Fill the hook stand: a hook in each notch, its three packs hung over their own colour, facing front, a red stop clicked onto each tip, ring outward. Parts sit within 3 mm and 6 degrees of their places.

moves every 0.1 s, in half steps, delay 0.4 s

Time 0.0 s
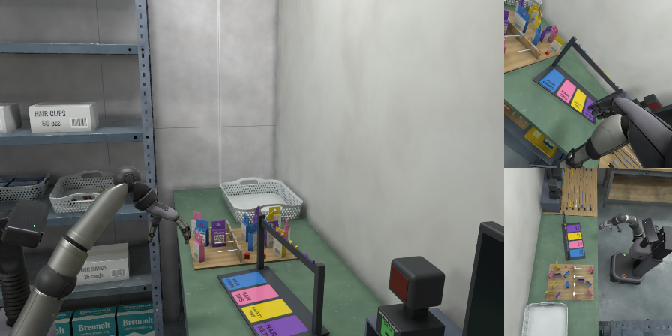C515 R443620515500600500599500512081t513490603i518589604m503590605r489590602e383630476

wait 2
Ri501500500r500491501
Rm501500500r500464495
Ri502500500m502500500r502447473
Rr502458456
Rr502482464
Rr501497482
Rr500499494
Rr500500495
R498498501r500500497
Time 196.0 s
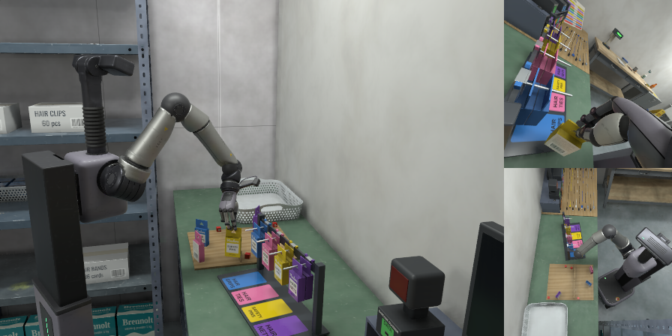C515 R484633564512599495461500408000t512534605i520543606m505546605r492535549e440535571

R584484361497562499500e585578416
R574486380497544499500e570574422
R560488413497526499500
R547490447
R534494475
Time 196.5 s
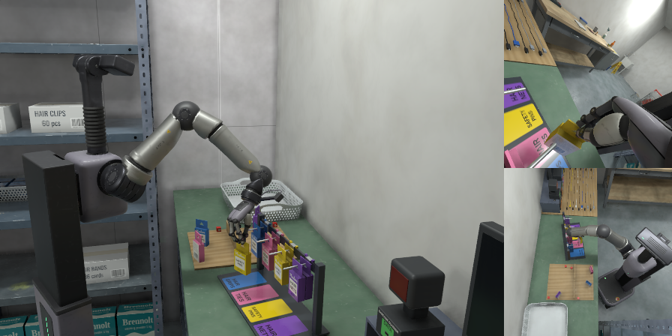C515 R495630535507599490418500443000t512534605i520543606m505546605r492536548e451544567

R523496492
R513498500
Rt502508497i498495498m500497499
R501498504
hold
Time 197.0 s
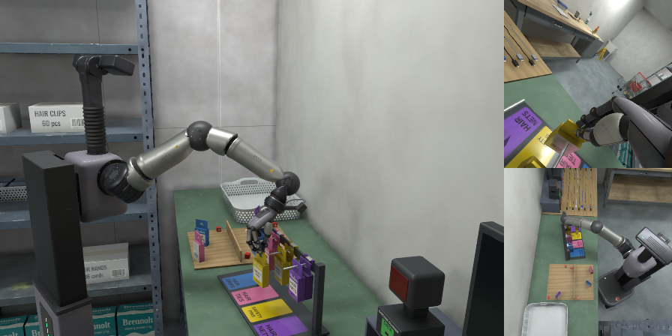C515 R507628517505599488408500461000t512534605i520543606m505546605r492536548e462556555

hold
hold
R498498501
hold
R499498503498506501500
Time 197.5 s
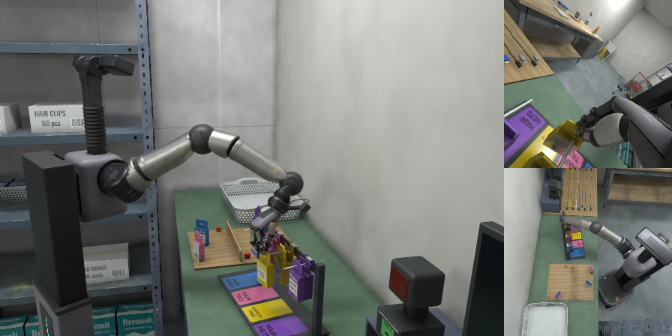C515 R509628517505599487408500461000t512534605i520543606m506546605r492536548e463557555

R502498506497518503500
R505498509496526506500
R507498508496530506500
R510498509495524504500
R513496508
R519496512
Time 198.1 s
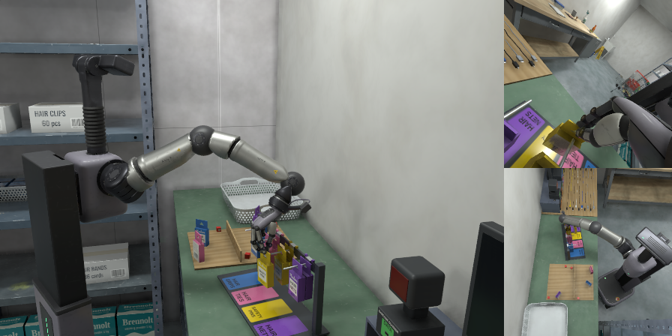C515 R510628518504599486406499466000t512534605i520543606m506546605r492536548e463558555

R526496514500502500500
R526498514
R523502511
R513502508
hold
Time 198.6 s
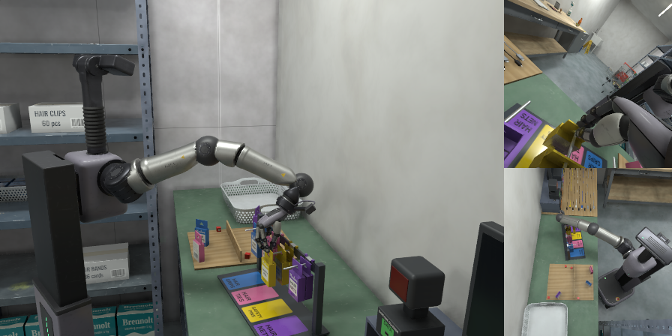C515 R513628519499599483403496478000t512534605i520543606m506546605r492536548e467566554

hold
R498498501
hold
hold
hold
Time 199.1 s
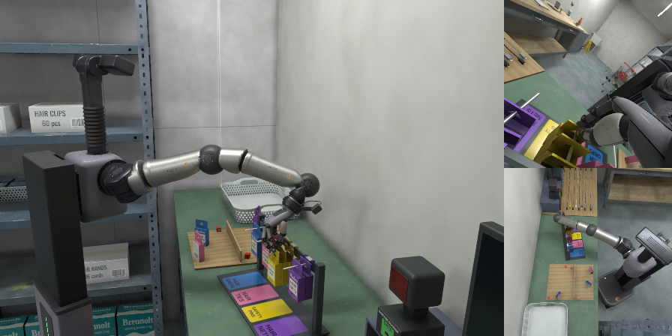C515 R517629521499599484403496478000t512534605i520543606m506546605r492536548e469572553

Rt502499500i500502501m501502500
hold
Rt502498500
Ri500502501m500502500
Rt500498500
Rt499497500
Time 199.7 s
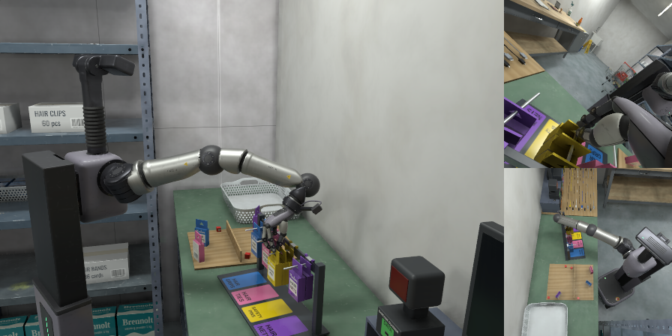C515 R517629521499599484403496478000t513533605i520544606m506546605r492536548e469573553

Ri500502500m499502500
hold
hold
Ri500502501m499502500
Ri500502501
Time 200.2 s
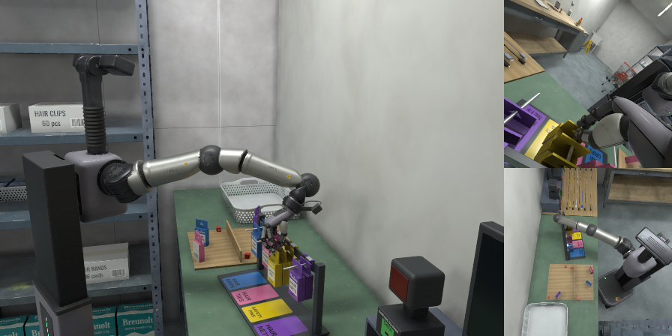C515 R517629521499599484403496478005t514530605i520546607m506549605r492536548e469573553

Rm499502500
Ri500502501m499502500
Ri500502501
R497484503t499497500i501507499m501500500r500499505
R497460503
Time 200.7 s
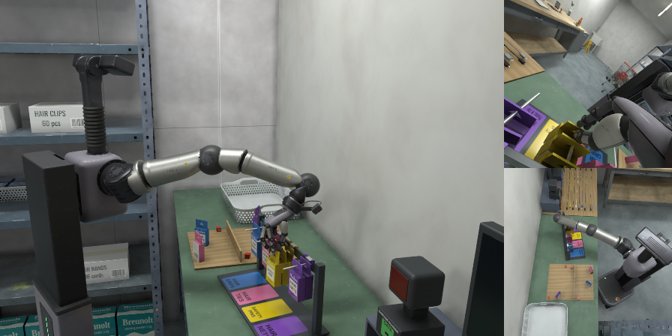C515 R517629521499599484403496478008t513529605i519546607m505552605r492536548e469573553

R497438520500492500500r500499505
R492428550500478500500r500499504
R489434576500456500500
R487450594500432500500e447402577
R487468598501414497500
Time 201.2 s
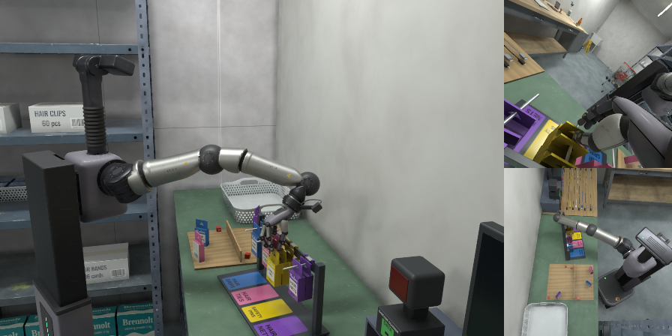C515 R517627521499599484403496478012t513527605i519550606m505553605r492535552e469572553

R487482598502402499500
R486490597502400499500
R486494597502398499500
R488496598502398499500e423436545
R488498598502398499500e424444532
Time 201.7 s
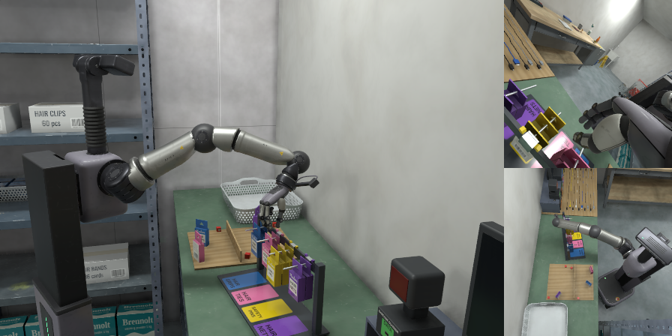C515 R516616535505599485414496448014t513526605i520553606m505553605r492534556e462556565

R488500598502398499500e429450521
R488502596502398499500e433456514
R488502598501398502500e440460505
R490504597501398502500e447466496
R490504597501398502500e455472488
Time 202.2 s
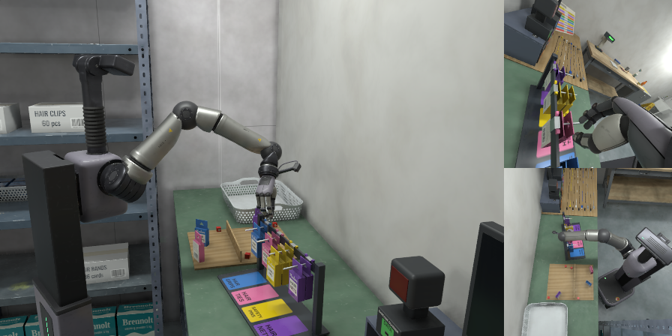C515 R515615554513599493468497405014t513526605i520553606m505553605r492534556e446542577

R490508597503400501500e464476483
R490508597503400501500e475480477
R490510597503400501500e485486471
R490516608503406501500e499494479
R490522625501416502500e510506498
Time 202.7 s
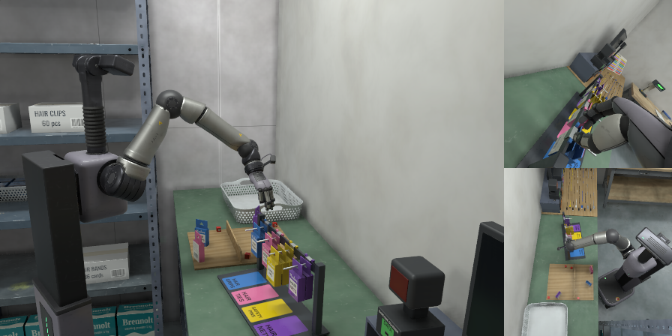C515 R513616576513599505545498410014t513526605i520553606m505553605r492534556e433533577

R488530643500438500500e518518532
R487538658500464500500
R486546667
R484552669
R484556669
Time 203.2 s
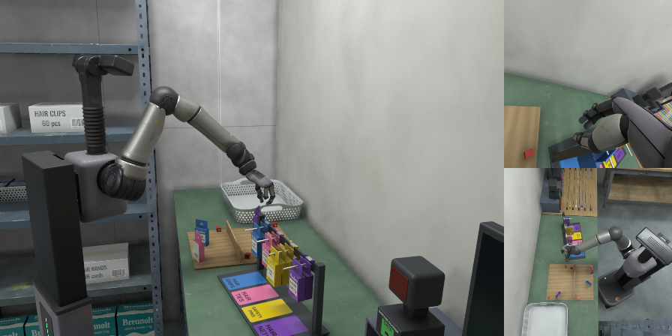C515 R511619597506599512590500456014t513526605i520553606m505553605r492534556e433533576

R484560667
R483560666
R484558661e522602584
R483554648
R486548626
